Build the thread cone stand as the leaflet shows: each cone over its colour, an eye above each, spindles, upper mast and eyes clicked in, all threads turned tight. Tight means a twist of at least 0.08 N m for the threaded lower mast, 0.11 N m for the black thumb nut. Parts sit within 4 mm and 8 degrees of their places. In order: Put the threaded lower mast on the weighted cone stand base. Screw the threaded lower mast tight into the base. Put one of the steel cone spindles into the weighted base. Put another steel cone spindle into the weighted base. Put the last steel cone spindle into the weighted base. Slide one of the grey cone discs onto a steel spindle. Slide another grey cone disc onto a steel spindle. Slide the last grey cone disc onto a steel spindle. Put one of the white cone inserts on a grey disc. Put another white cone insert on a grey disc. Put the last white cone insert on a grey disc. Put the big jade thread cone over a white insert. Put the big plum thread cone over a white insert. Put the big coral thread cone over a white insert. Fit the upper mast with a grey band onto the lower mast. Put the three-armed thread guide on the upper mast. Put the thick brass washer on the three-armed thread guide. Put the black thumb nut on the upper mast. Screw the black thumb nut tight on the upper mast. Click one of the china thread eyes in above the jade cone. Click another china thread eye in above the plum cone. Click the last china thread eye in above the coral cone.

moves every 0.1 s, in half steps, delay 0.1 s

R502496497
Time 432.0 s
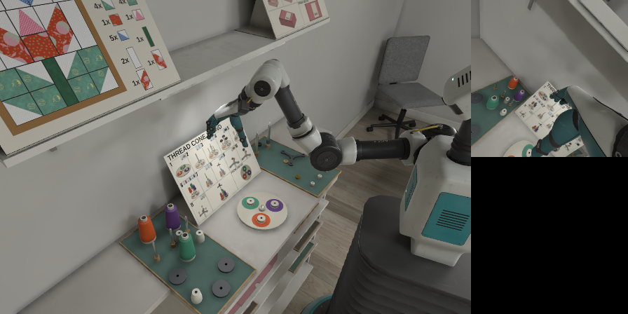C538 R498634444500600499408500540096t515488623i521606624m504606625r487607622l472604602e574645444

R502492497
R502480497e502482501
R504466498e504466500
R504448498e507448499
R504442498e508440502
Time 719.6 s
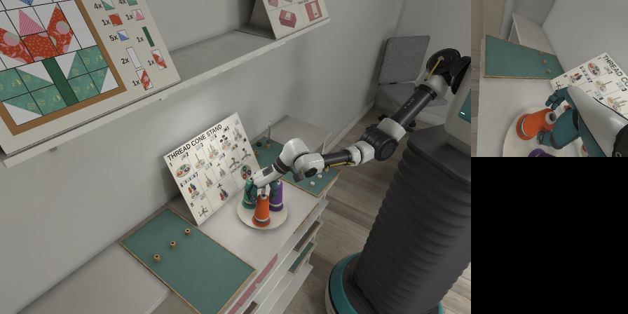C538 R530705452500600500401500487052t515513624i524580626m506580626r490541562l479539557e631659476

R503460499t500505500r500499503
R505440515499504502500t500505500i500494500m500495500
R510438543497508501500t500504500m500496500
R514452577496516502500t500504499i500497499m500498499
R516470601495522501500t500502500i500499500m500498500
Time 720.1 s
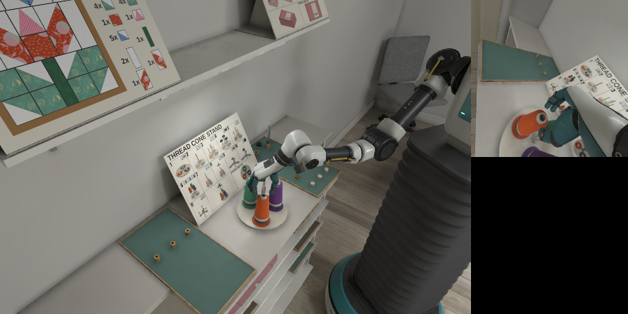C538 R531695457499600499400499491038t515520625i524573626m506574625r490540566l478539559e632662480

R518486614495526501500t500504499i500497499m500497499
R521490618492526502500t500499500i500501500m500501500
R521492618492526502500t500499500i500501500m501500500
R521492618494526503500
R521492618494526503500
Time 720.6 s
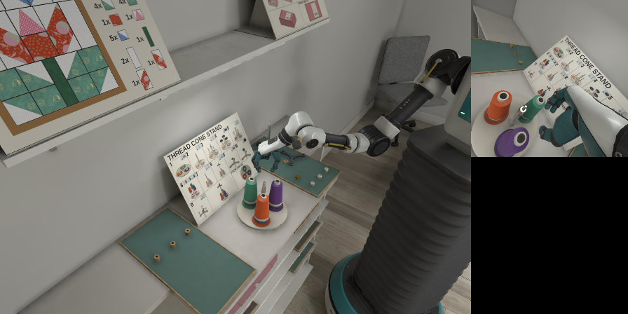C538 R535692485496600493401497513036t515521624i524572625m506573625r490540566l478539559e637669501

R522492616494526503500
R519490617494526503500
R519492617492528502500
R521492618492528502500
R522492616494526503500
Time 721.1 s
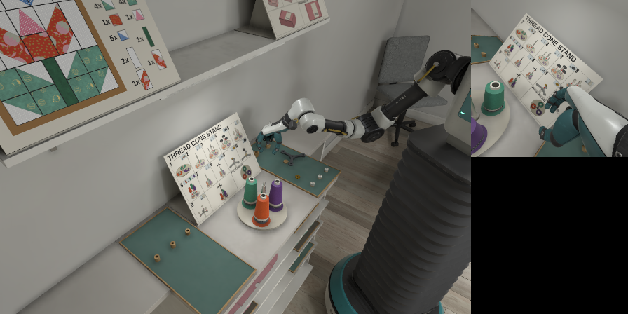C538 R539691514491599488407496535036t515521624i524572625m507572625r490540566l478539559e643668529

R521490618494526503500
R521492618494526503500
R519492617494526503500
R520492615494526503500
R520492615492526502500
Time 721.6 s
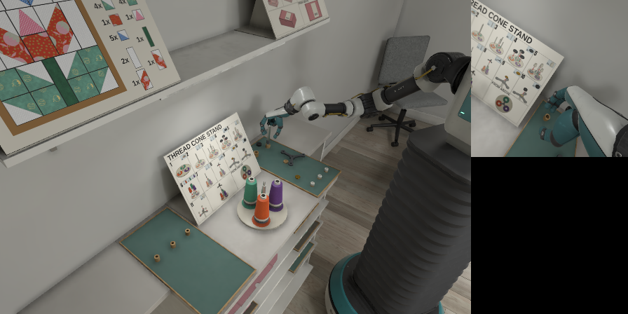C538 R543690544486598485417496555036t515521624i524572625m507572625r490540566l478539559e651654557

R522492616492526502500
R519496617494528503500
R519500617494528503500
R516520601494526503500
R514548581495524501500
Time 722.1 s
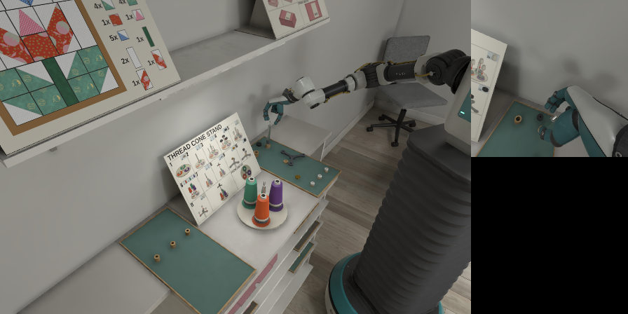C538 R548690572479596483432498573036t515521624i524572625m507572625r490540566l478539559e655629576

R511572550495518501500
R506576522497510501500
R502568504
R502554497
R502536497
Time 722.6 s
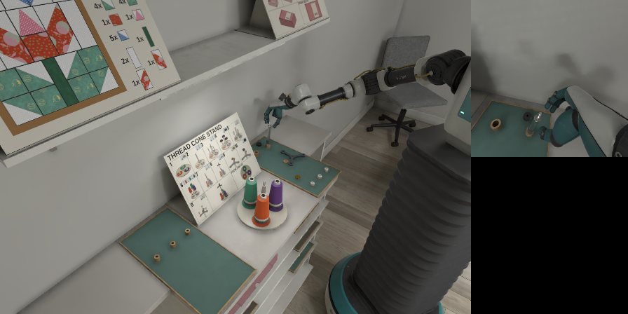C538 R549706582477596482440501580036t515521624i524572625m507572625r490540566l478539559e656646567

hold
hold
R502496497
hold
hold
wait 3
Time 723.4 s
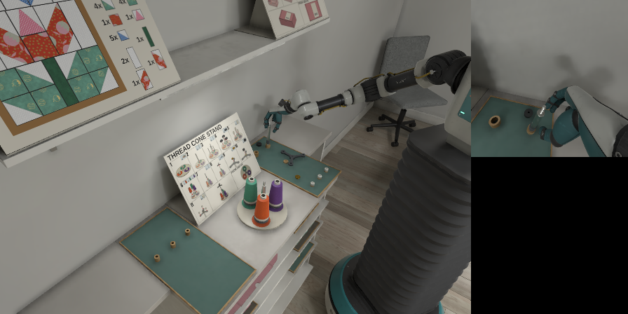C538 R549710582477596482440500580036t515521624i524572625m507572625r490540566l478539559e656649565

R501518487
R498540476
R493560473
R489558480502500501500
R488552484
R493536489
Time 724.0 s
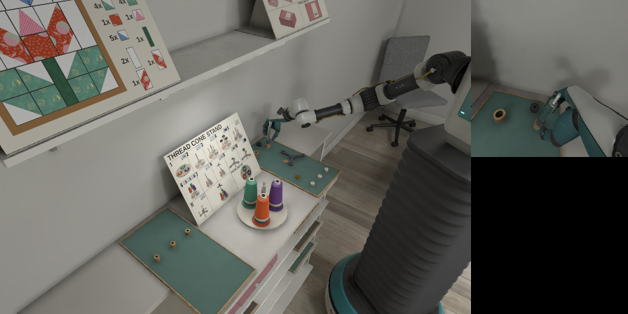C538 R547721577477596482440500580036t515521624i524572625m507572625r490540566l478539559e653659553

R496518495
hold
R501496498
Rt500504500i500495500m499495500
hold
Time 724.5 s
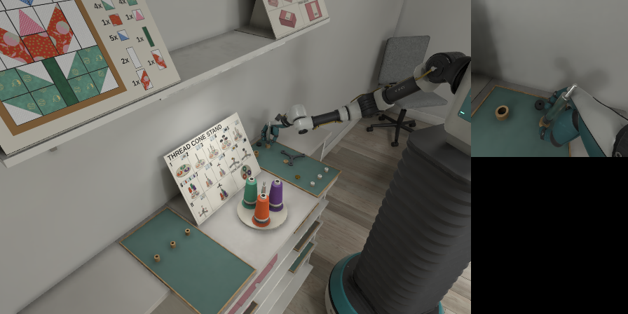C538 R546725577476596482440500580036t515521624i524572625m507572625r490540566l478539559e651660551

Rt500504500i500495500m500495500
Rt500503500i500495500m500495500
Rt500503500i500495500m500496500
Rt500503500i500495500m500495500
Rt500504500i500495500m500495500
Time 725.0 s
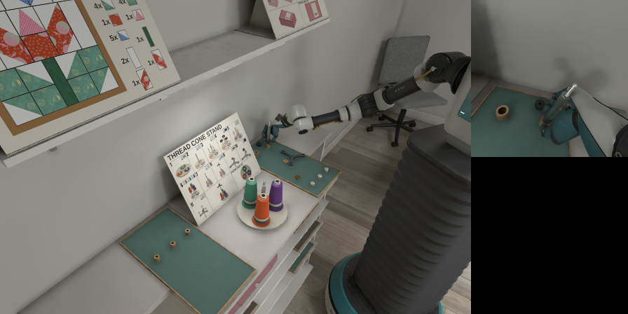C538 R546725576476596483440500580022t515527624i524564625m506564625r490540566l478539559e651660551

Ri500495500m500495500
Rt500504500i500495500m500495500
Rt499499500i500495500m500501500
Ri500495500m500501500
Ri500494500
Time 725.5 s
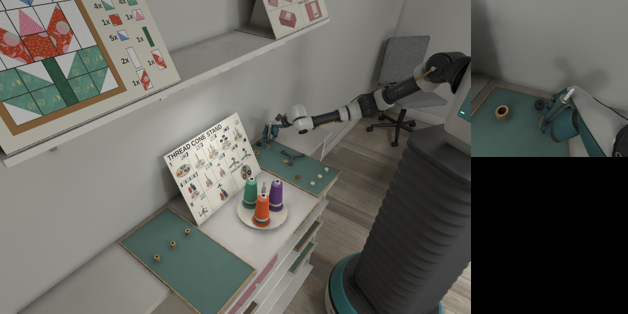C538 R546725577476596483440500580014t515529624i524557626m506560626r490540566l478539559e651660551

Rt500507499i499498499m500496499
Rt501512498i498497498m500493498r500500497l501501498
Rt501509498m500495498
Rt501509498i499496498m500495498r500500497l501501497
Rt501510497i499495498m499494497r500500497
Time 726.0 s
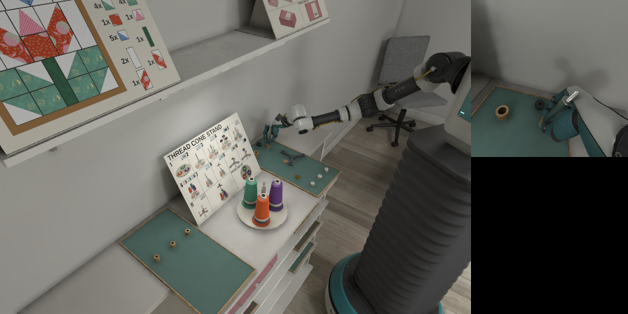C538 R546725576476596483440500580011t515531624i523555625m506560626r490540563l479540557e651660551

Rt501511497i499494498m499493497l500500498
Ri499495498r500500497l500500498
Rl500500498
R503482499t500511497r500501497l500501498
R501458498
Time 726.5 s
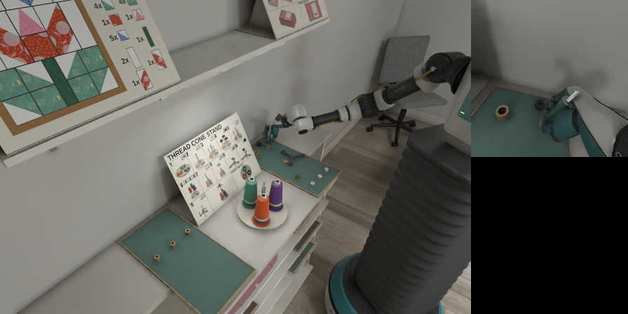C538 R546725576476596483440500580011t515531624i524555625m506559625r490540560l479540554e651660551

R497438480500498500500r500501498l500501498
R495430444t500512496r500501498l500501498
R492436413500496500500t500514496i499494498m500492497
R488446392500494500500t501515495r499501499
R486454384500494500500t501516495i498493497m500491496r499501499
